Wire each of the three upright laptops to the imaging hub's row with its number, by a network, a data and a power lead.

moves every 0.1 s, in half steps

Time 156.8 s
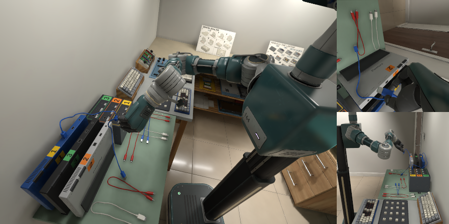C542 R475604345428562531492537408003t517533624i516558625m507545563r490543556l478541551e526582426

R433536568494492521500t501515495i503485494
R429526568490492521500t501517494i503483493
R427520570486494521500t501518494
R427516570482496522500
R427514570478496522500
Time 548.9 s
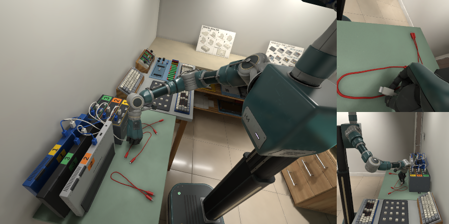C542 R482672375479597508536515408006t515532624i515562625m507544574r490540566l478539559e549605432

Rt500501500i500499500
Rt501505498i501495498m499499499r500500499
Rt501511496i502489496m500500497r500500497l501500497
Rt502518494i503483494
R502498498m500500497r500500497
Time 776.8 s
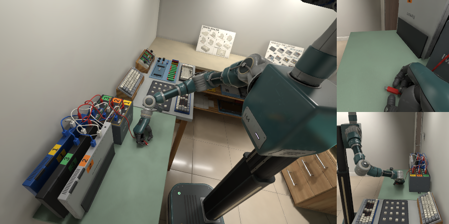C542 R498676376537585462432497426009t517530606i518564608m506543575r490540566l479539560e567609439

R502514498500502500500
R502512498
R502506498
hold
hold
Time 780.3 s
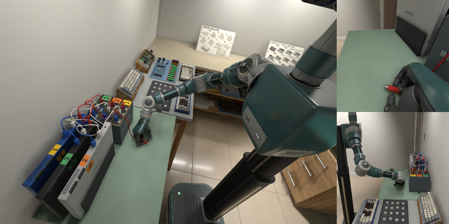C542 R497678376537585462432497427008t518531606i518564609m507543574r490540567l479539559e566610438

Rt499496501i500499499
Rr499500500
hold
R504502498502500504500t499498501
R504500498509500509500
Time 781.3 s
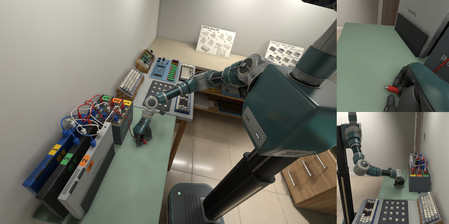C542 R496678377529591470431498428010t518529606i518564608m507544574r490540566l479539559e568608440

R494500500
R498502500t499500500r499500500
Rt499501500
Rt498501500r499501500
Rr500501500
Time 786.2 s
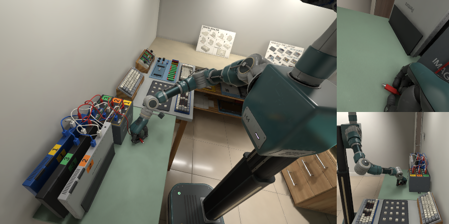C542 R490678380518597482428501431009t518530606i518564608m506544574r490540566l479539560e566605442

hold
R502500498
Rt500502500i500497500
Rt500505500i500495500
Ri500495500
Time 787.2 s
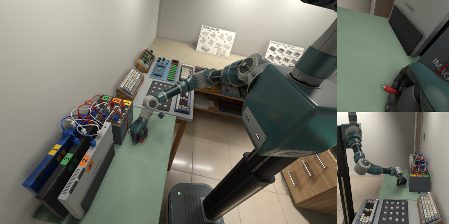C542 R490678380518597482428500431002t518533606i519557608m506544573r490540566l479539559e566605442

hold
R502498498t500504498m500500497r500500497l501500497
Rt500504498i500495498m500500497r500500497l501501497
Rm500500497r500500497
Rm500500497r500500497l500500498
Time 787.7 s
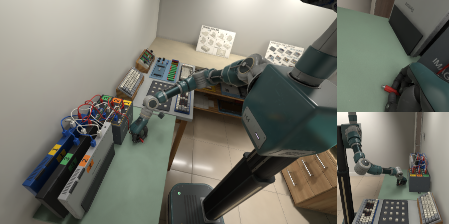C542 R490678380518597482428501431001t518534606i519556608m507544568r490540561l479540555e566605442

Rt500505498i501495498m500500497r500500497l500500498
Ri501494497m500500497l500500498
Rt500507497i501493496m500500497r500501497l500501498
Rt501507497m500500497
Rm500501498l500501499
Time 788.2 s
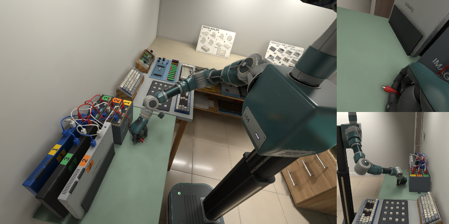C542 R490678380518597482428500431001t517534606i519556607m507544564r490541557l478541552e566605442

Rr500501499l500501499
hold
hold
R502494498t501510495i502491495r499502499
R504488498i502490495
R504482498
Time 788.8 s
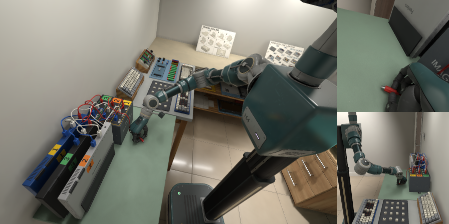C542 R490677379518597482428500431000t517535606i519555608m507545563r490543556l478542551e566605442

R506478500
R508470497
R510468495
R508478495
R504490498
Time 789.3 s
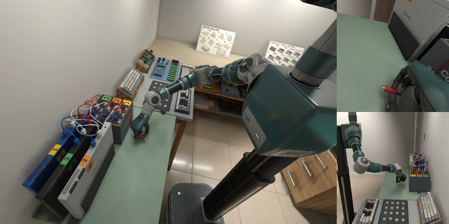C542 R491671379518597482428501431000t517535606i519555608m507545563r490543556l478542551e567601445

hold
hold
R504478498504496502500
R508458497508492505500
R510446497511490509500
R510448497511488511500
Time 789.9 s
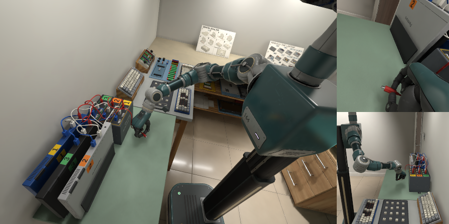C542 R492664379515598488431501428000t517535606i519555608m507545563r490543556l478542551e567598447

R506446496509486513500
R504444496509484515500
R502440496511484517500
R502438496511484517500
R498434494512484519500
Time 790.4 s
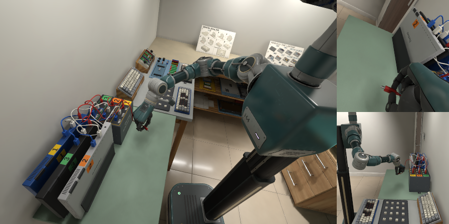C542 R492649379502600499441500419000t517535606i519555608m507545563r490543556l478542551e567591451

R496432494514484521500
R491428493514480523500
R489428491514478525500
R489438493512482523500
R491454493510486519500
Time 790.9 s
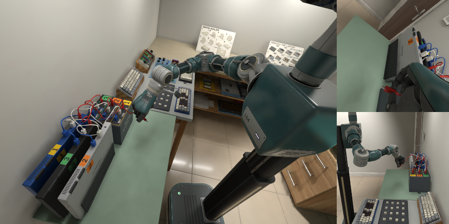C542 R489631378480598509456500410000t517535606i519555608m507545563r490543556l478542551e566585453

R493462493507486517500
R491462493507486515500
R491462493507488515500
R489462491505488518500
R489462491505488518500
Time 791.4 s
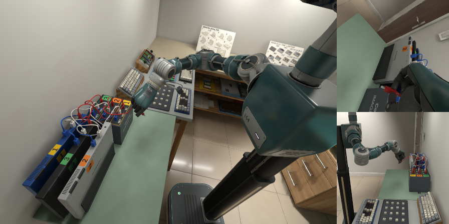C542 R485621377464593512467500406000t517535606i519555608m507545563r490543556l478542551e564583453

R489462491505486518500
R483452487506482524500
R479446484506480530500
R478452482504482526500
R483464483502486520500
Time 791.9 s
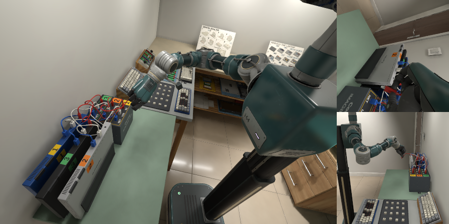C542 R480609374444582510482500402000t517535606i519555608m507545563r490543556l478542551e562582453

R485472487501488518500
R485474487501486518500
R485478485501486518500
R485480483501488518500
R485482483501488518500
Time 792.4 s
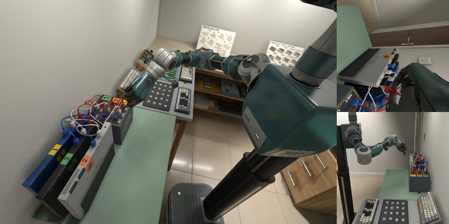C542 R474602371431572504494499400000t517535606i519555608m507545563r490543556l478542551e560582452

R483480483501488518500
R476480478500484522500
R468482471500482526500
R463488467500482524500
R461496465498486522500
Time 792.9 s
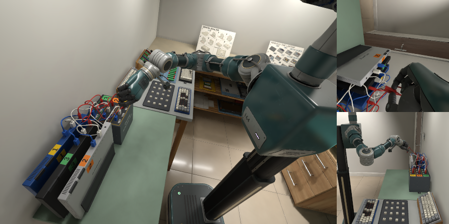C542 R466597364418557493508500400000t517535606i519555608m507545563r490543556l478542551e556586449

R463506465494488523500
R465514467490490523500
R467520469489492519500
R471526470489494515500
R478532474493494511500
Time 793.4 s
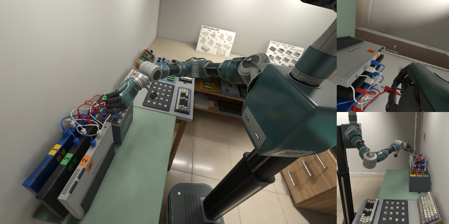C542 R456601356411541482517494402000t517535606i519555608m507545563r490543556l478542551e552594443

R482536479496494506500
R491536483
R497536488500496500500
R499532492
R502526496500498500500
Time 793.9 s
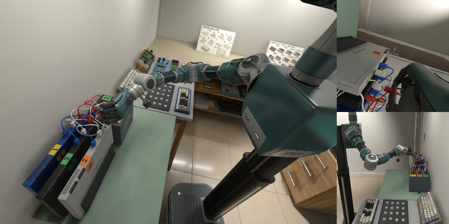C542 R453610352410539478521493403000t517535606i519555608m507545563r490543556l478542551e551598439

R504522496
R504516496
hold
hold
R502498498
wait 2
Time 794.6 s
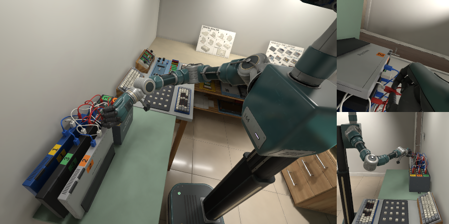C542 R453614352411539477522493403000t517535606i519555608m507545563r490543556l478542551e551599439

R502500498498500502500
R502504500494500502500
R504508500494500504500
R504508500494500504500
R504506500492502505500
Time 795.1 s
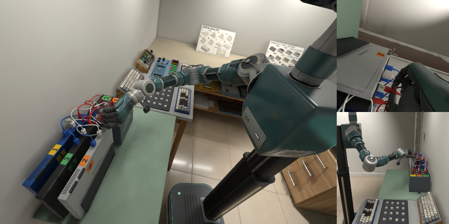C542 R453615353410535476522490403000t517535606i519555608m507545563r490543556l478542551e553601439

R502504500
R502502498496500502500
R502500498
hold
hold
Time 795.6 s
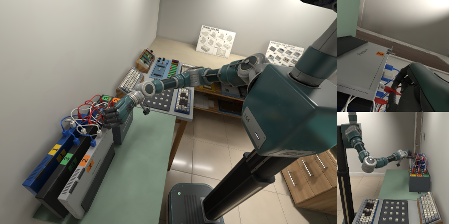C542 R453616353409533475522487403000t517535606i519555608m507545563r490543556l478542551e555603438

hold
hold
hold
R504496496
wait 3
R502502498
R502504498
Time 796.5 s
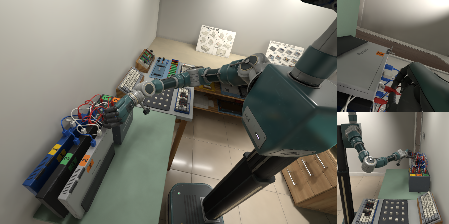C542 R453616353409533475522487403000t517535606i519555608m507545563r490543556l478542551e555603438

R504506498
R504504498
R502504498
hold
R502502496
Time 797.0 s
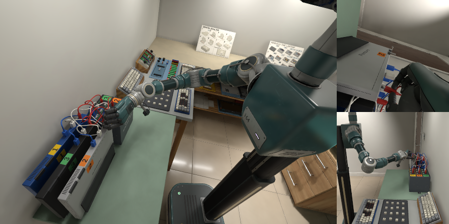C542 R453617353409533475522487403000t517535606i519555608m507545563r490543556l478542551e555604437

hold
R504502498
hold
hold
hold
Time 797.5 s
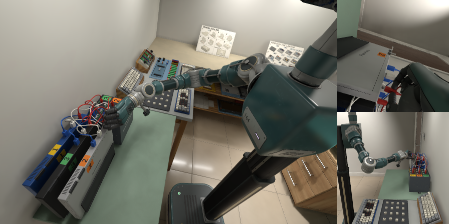C542 R453618353409533475522487403000t517535606i519555608m507545563r490543556l478542551e555604437

R502500496502500494500
R504500496503500488500e485474511
R504500496505500486500
R506500496505500488500
R506500496503500488500
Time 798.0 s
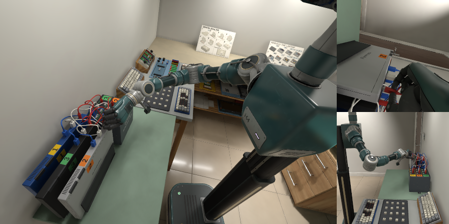C542 R453618353413543476520488403000t516535606i519555608m507545563r490543556l478542551e552599439

R506502496503500486500
hold
hold
R506502498t503511495
hold
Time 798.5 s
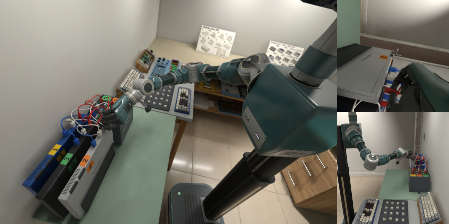C542 R453618353415547477520487403000t516535606i519556608m507545563r490543556l478542551e551598439

hold
hold
R504502498502500498500t503512494i502489493
R504504498502500496500
R504504498502500496500i501488493
R504504498502500496500
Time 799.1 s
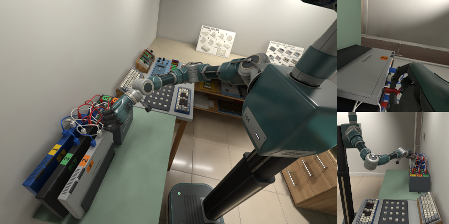C542 R454619352416549477519487403000t516535606i522556608m507545563r490543556l478542551e550597439

hold
R504504498
hold
R504506498
hold
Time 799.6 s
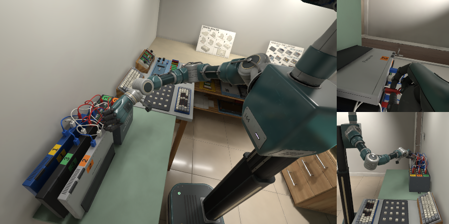C542 R454619352417550477519488403000t515535606i521556608m507545563r490543556l478542551e550597439

hold
R502504500494500498500
R502504500490502497500
R502504500488502497500
R502504498488502497500
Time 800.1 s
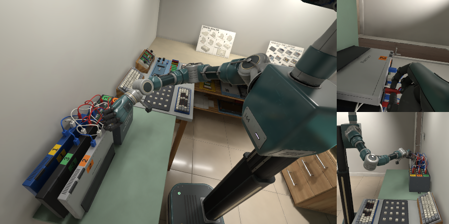C542 R454619353417550475518482403000t515535606i521556608m507545563r490543556l478542551e551599439

R502504498492502497500
R502506496
hold
hold
hold
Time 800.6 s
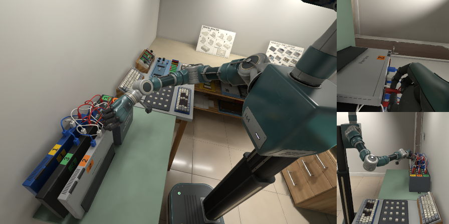C542 R454619353418550474517478404000t515535606i521556608m507545563r490543556l478542551e552600439

Rt505518490i501483488
Rt506523485i502478483
R504506496498500500500
R502508496t507524485
R504508494498500500500
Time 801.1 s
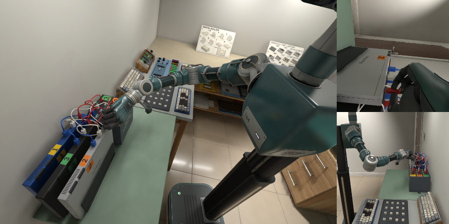C542 R453620353418550474517477404000t513536606i519556608m507545563r490543556l478542551e552600438

R504510494498500500500t507524484
R504510496
R504512498
R504514498
Ri505477483
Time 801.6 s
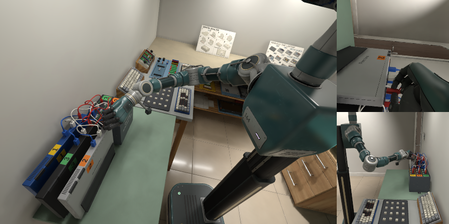C542 R453621353417550473517476404000t512536606i519556608m507545563r490543556l478542551e552601438

R504514496500500498500
hold
hold
R506508498
R506510498
R506514498
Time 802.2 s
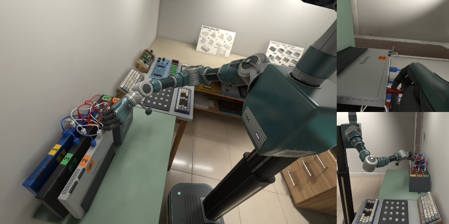C542 R454621353418550473516476404000t512536606i519555608m507545563r490543556l478542551e553602438

hold
R506516496
hold
hold
R504508498504500500500t509521487i505479485
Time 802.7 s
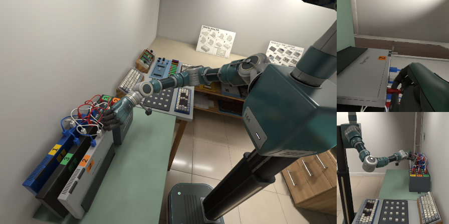C542 R454621353417549473516475404000t512537606i519556608m507545563r490543556l478542551e553602438

R504502498t508519489i504480487
R502496498504498500500t508518490i504482488
R502490498504498502500t508517490i504483489
R502490498t507517490
R502490498t506515492i503485491m500500499
